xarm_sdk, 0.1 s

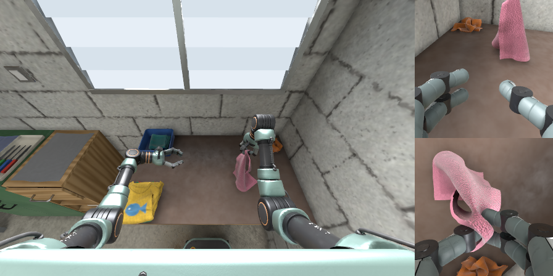R 545 -207 244, 8 5 -100, 72 69 9, 0, tips 0 -4 141, 12 5 144, -12 5 143. L 541 153 191, 20 -92 -34, -98 -21 0, 32, tips 0 25 146, 12 -24 146, -12 -24 146. Base. Head 0 50. Camera 131 1 858, 64 0 -77, 0 -100 0
right.set_servo_cartesian([545.4, -207.1, 243.9, 174.7, 1.2, 133.8])
right.set_gripper_position(0)
right.move_thumb(0.0, -4.1, 141.4)
right.move_index(11.5, 5.5, 144.2)
right.move_middle(-11.5, 4.6, 143.3)
left.set_servo_cartesian([541.1, 153.1, 190.6, -180.0, -70.0, -77.9])
left.set_gripper_position(217)
left.move_thumb(0.0, 25.3, 145.6)
left.move_index(11.5, -23.9, 146.3)
left.move_middle(-11.5, -24.0, 146.5)
base.move(0.0, 0.0, 0.0)
head.move(0.0, 50.1)

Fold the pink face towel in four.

right.set_servo_cartesian([552.1, -193.0, 259.0, 171.0, -0.9, 127.2])
right.move_thumb(0.0, 16.7, 127.5)
right.move_index(11.5, -12.9, 134.3)
right.move_middle(-11.5, -11.5, 134.9)
left.set_servo_cartesian([541.1, 153.1, 190.6, -180.1, -69.9, -77.7])
left.set_gripper_position(218)
left.move_thumb(0.0, 25.4, 145.6)
left.move_index(11.5, -23.9, 146.1)
left.move_middle(-11.5, -23.6, 146.4)
base.move(0.1, 0.0, 0.0)
head.move(0.0, 50.0)
